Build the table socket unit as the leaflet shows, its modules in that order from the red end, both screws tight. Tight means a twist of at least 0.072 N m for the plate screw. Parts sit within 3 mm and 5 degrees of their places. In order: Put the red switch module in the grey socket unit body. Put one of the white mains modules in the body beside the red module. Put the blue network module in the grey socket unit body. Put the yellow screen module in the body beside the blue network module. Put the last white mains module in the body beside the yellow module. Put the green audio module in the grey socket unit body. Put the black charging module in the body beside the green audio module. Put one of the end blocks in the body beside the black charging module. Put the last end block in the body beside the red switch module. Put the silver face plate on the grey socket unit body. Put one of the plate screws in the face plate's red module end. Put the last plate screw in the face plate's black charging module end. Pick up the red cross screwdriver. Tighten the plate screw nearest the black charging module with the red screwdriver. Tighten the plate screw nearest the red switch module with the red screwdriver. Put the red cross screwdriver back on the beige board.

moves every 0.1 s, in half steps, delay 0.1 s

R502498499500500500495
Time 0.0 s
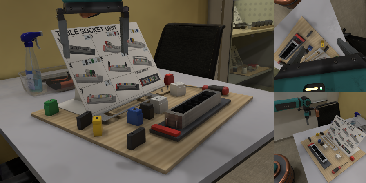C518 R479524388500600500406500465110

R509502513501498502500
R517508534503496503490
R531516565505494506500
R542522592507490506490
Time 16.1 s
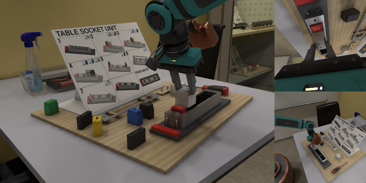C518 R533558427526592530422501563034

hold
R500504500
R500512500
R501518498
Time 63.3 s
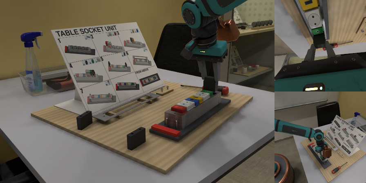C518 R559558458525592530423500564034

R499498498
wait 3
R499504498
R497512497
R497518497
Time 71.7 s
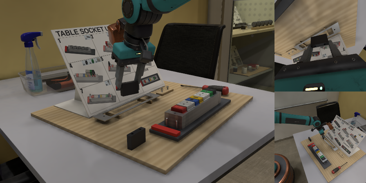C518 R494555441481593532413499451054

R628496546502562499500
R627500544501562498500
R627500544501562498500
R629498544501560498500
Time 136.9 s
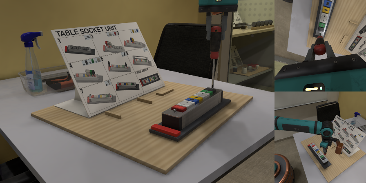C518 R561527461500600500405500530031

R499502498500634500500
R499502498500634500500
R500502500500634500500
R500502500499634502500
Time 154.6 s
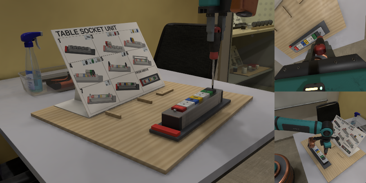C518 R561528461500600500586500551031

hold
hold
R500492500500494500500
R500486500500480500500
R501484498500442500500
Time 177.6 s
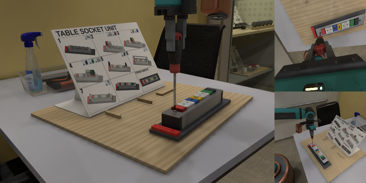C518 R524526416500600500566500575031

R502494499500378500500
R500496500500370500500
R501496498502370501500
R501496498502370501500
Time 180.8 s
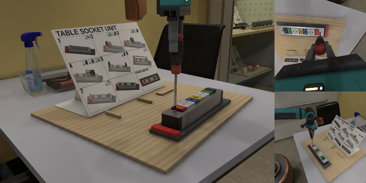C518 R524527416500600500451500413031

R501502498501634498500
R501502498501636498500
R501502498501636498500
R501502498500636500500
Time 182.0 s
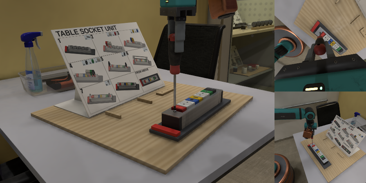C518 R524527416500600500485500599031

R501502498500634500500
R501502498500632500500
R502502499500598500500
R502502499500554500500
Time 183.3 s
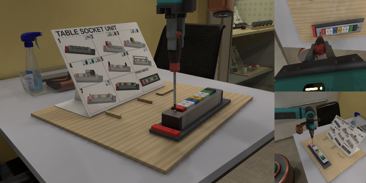C518 R524526416500600500547500588031

R501496498502368501500
R501496498502368501500
R501498498500368500500
R501498498500368500500
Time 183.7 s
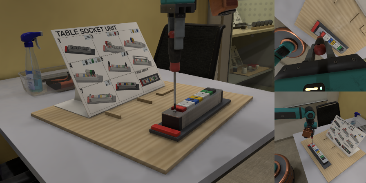C518 R524526416500600500469500595031

R501496498500370500500
R501496498502370501500
R501496498502370501500
R503498497501368502500
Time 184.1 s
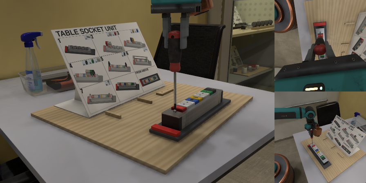C518 R523526416501600500410501543031

R503498497499368502500
R503498497500368500500
R501496498500368500500
R501496498500368500500
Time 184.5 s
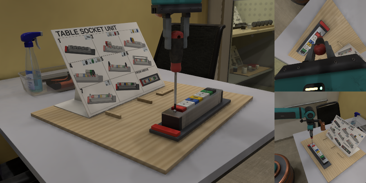C518 R524526416500600500404500473031

R502496499499370502500
R502498499499370502500
R502498499500370500500
R502498499500368500500
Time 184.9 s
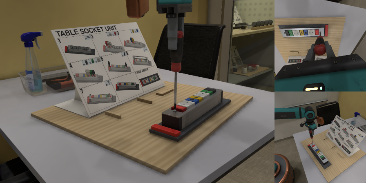C518 R524526416500600500454500411031

R501498498500368500500
R502496499498368499500
R502498499500374500500
R502506501500410500500
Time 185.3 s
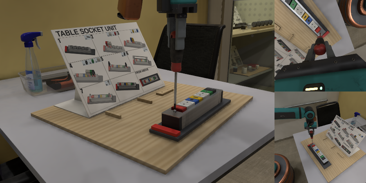C518 R524526415500600500542500409031

R501514498500458500500
R501512498498528499500
R501506498498584499500
R501502498500620500500
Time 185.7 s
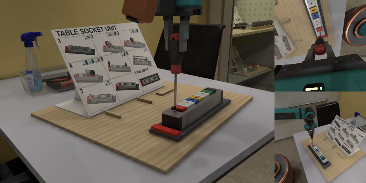C518 R524527416500600500570500429031

R501502498500632500500
R501502498500634500500
R501502498500636500500
R501502498500636500500
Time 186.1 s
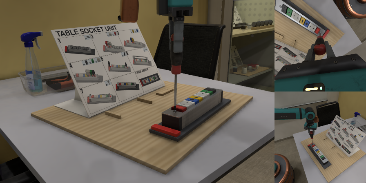C518 R524527416500600500512500401031

R501502498500636500500
R501502498500634500500
R501502498500634500500
R501502498501634498500
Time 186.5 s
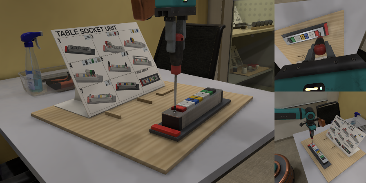C518 R524528416500600500427500431031

R501502498501636498500
R501502498501636498500
R501502498500636500500
R502502499500636500500
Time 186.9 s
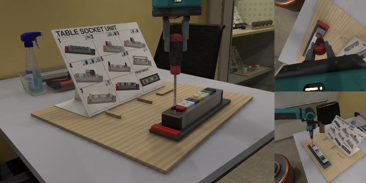C518 R523528416500600500400500507031

R502502499500634500500
R501502498500634500500
R501502498501634498500
R501502498500636500500
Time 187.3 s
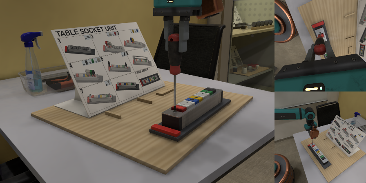C518 R524528416500600500438500578031

R502502499500636500500
R502502499500636500500
R502502501500636500500
R502502499500632500500
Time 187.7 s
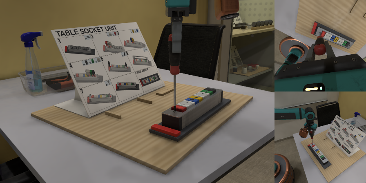C518 R524528416500600500516500599031

R502502499500598500500
R502502499500552500500
R501502498500518500500
hold
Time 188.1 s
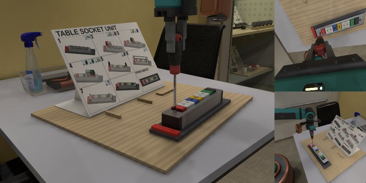C518 R524528416500600500571500571031

R501502498
R502502499500500500500
R502494499500494500500
R502486499500484500500
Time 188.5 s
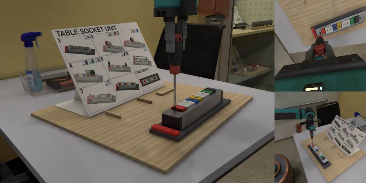C518 R524528416500600500572500570031

R501484498500450500500
R501488498500412500500
R501494498500382500500
R501496498500372500500
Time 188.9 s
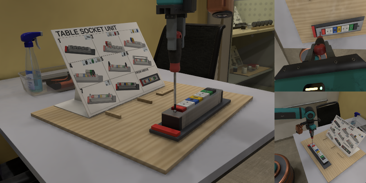C518 R524526416500600500551500586031

R501496498502368501500
R501496498502368501500
R501498498502368501500
R501498498500370500500
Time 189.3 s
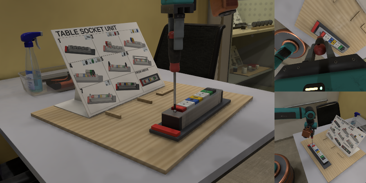C518 R524526416500600500473500596031

R501498498500370500500
R502496499500370500500
R502496499502368501500
R503496497501368502500
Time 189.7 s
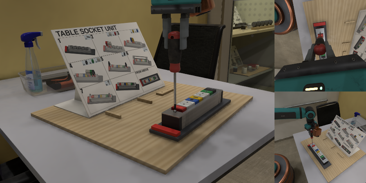C518 R523526416501600499412501547031

R501498496499368502500
R501498498500368500500
R501498498500368500500
R502496499500370500500
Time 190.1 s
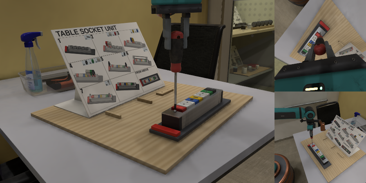C518 R523526416500600500406500467031

R502496499499370502500
R502496499499370502500
R502498499499368502500
R502498499500368500500
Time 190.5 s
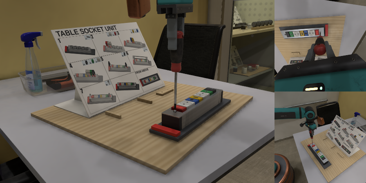C518 R524526416500600500459500409031

R502498499500368500500
R501496498500368500500
R501496498498370499500
R501504498498402499500
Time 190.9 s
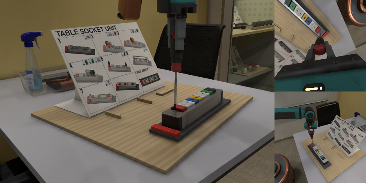C518 R524526416500600500539500408031

R502514501
R502514499500514500500
R501506498500574500500
R501502498500614500500
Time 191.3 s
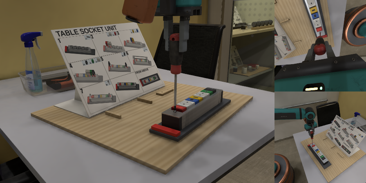C518 R524528416500600500571500430031

R501502498500630500500
R501502498500634500500
R501502498500636500500
R501502498500636500500
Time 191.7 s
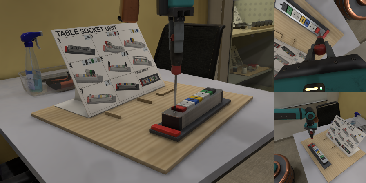C518 R524528416500600500506500400031

R501502498500634500500
R501502496502634499500
R501502498501634498500
R501502498500636500500
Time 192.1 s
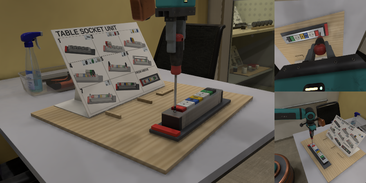C518 R524528416500600499438499422031

R501502498500636500500
R501502498500634500500
R501502498501634498500
R501502498500634500500
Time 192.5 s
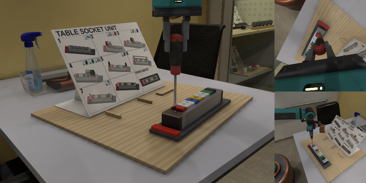C518 R524528416500600500400500503031

R501502498500636500500
R502502499500636500500
R502502501500634500500
R502502501500634500500
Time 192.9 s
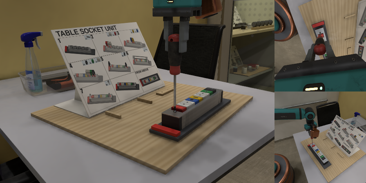C518 R524528416500600500435500576031

R501502498500634500500
R501502498500636500500
R501502498500636500500
R502502499500634500500
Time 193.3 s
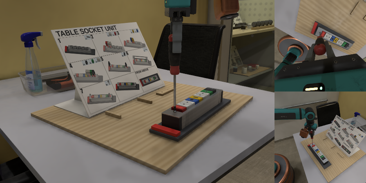C518 R524528416500600500501500600031

R502502499500606500500
R502502499500562500500
hold
hold
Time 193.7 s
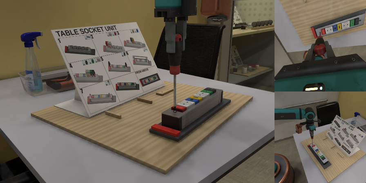C518 R524528416500600500570500571031

hold
R501492498500492500500
R501486498500478500500
R501484498500442500500
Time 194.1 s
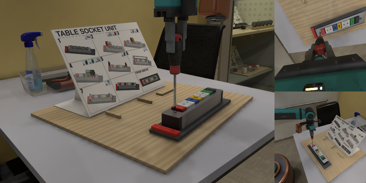C518 R524528416500600500570500571031

R502488499500404500500
R502494499500378500500
R501496498500370500500
R501498498502370501500
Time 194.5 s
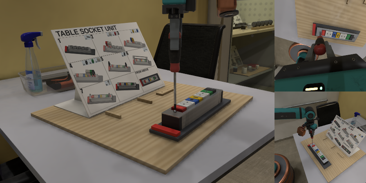C518 R524526416500600499519501598031

R501496498502370501500
R501496498502370501500
R501496498500368500500
R501498498500368500500
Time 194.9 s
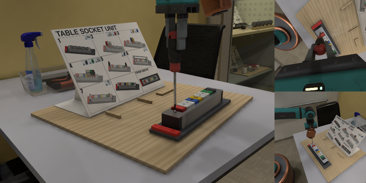C518 R524526416500600500451500587031

R501498498500368500500
R501498498502370501500
R501496496501370502500
R503496497499368502500
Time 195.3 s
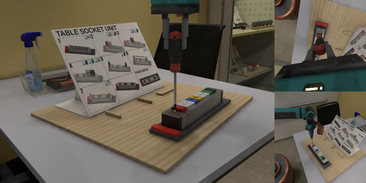C518 R523526416501600500401501514031

R502496499499368502500
R502498499500368500500
R502498499500370500500
R503498497500368500500
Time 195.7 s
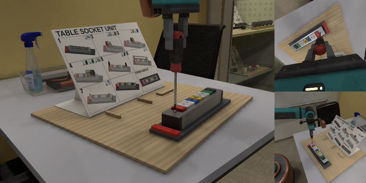C518 R524526416500600500422500437031

R501496498500368500500
R501496498499368502500
R502496499499370502500
R502498499500370500500
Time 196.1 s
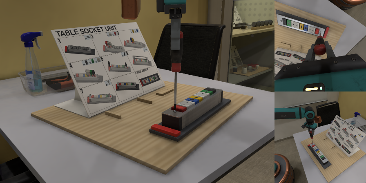C518 R523526415500600500493500400031

R502498499500370500500
R500500500500374500500
R502506501498408499500
R502514499498458499500
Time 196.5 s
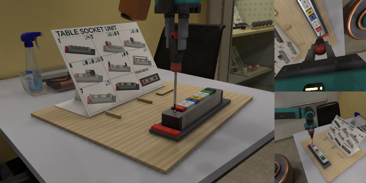C518 R524526416500600500566501425031

R501512498500528500500
R501506498500582500500
R501502498500618500500
R501502498500628500500
